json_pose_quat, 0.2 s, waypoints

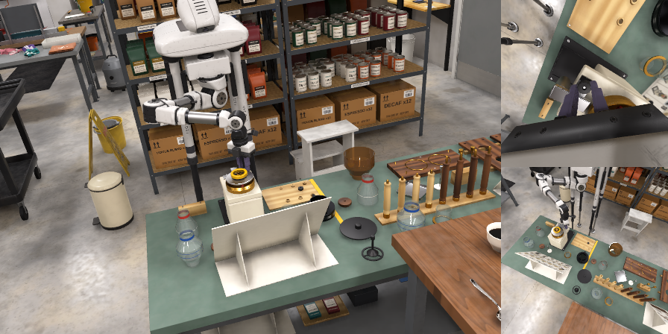R 630 38 206, -1 1 -100, 73 69 0, 24. Base. Camera 2274 -204 1117, -87 14 -48, 22 97 -12
{"arm": {"position": [0.630, 0.038, 0.206], "rotation": [0.007, -0.396, -0.918, -0.001], "gripper": 0.024}, "base": [0.000, 0.000, 0.000]}

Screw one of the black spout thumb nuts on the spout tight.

{"arm": {"position": [0.631, 0.037, 0.205], "rotation": [0.007, -0.395, -0.919, 0.004], "gripper": 0.039}}
